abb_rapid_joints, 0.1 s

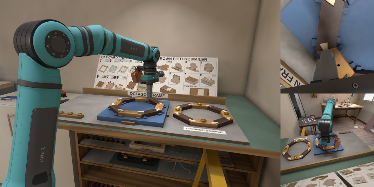R joints 8 8 92 0 80 -87, 731 -95 70, 0 0 -100, -98 20 0, 0. Base. Camera -138 -460 338, 87 42 -26, 44 -90 1
MoveAbsJ [8.1,7.7,91.7,0.0,80.4,-86.6], vmax, fine, tool0;
g_MoveTo 0.0;
Set_base [0.0,0.0,0.0];

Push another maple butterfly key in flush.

MoveAbsJ [5.2,6.5,92.3,0.0,81.0,-83.7], vmax, fine, tool0;
Set_base [-0.2,0.2,0.0];
